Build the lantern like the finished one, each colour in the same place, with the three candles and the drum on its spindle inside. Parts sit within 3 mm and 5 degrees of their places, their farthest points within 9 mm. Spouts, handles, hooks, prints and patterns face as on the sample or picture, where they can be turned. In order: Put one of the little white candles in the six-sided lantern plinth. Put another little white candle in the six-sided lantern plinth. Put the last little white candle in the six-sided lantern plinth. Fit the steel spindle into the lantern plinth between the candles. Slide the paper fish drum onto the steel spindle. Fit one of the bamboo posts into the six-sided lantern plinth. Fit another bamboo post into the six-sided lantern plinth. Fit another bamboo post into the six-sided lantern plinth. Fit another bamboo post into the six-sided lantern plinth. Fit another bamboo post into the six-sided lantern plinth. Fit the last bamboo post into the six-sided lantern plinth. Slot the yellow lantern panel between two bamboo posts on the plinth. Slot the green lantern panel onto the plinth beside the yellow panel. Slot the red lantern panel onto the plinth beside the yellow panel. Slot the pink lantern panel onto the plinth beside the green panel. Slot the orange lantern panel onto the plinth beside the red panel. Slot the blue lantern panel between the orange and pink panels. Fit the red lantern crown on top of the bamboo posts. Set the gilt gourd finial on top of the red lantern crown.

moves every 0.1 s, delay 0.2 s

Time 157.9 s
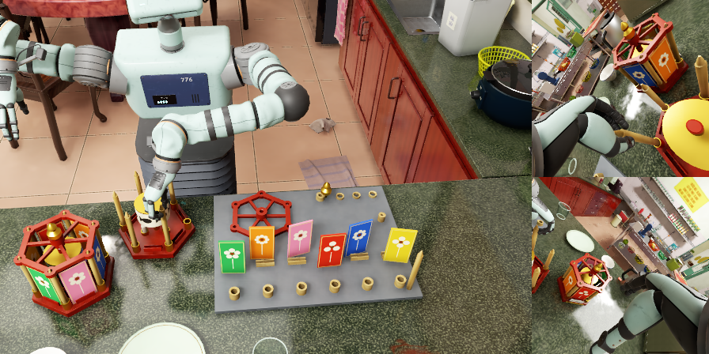C543 R359669476500600500508500400081t513490603i518589604m503590605e308656545 L439715449507599508546489588019t513477604i518447603m504445602e518662488

Lt500509500m500491502
Lt500505500i499495501
Lm500498501
hold
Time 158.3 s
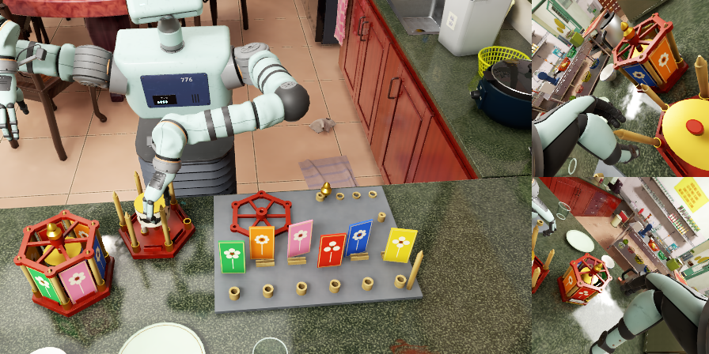C543 R359669476500600500508500400081t513490603i518589604m503590605e308656545 L439715449507599508546489588044t513489604i518433605m504432605e518662488

Li500499500
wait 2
L501497501
L501490501
L501482501
L501472502499500501500
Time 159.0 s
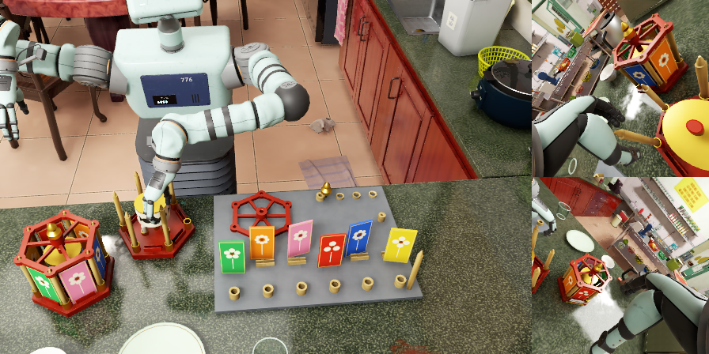C543 R359669476500600500508500400081t513490603i518589604m503590605e308656545 L439713449507599508546489588044t513489604i518432605m504432605e518661488

L502467503
L505472506498500502500
L508481509497500502500
L511494512496500503500
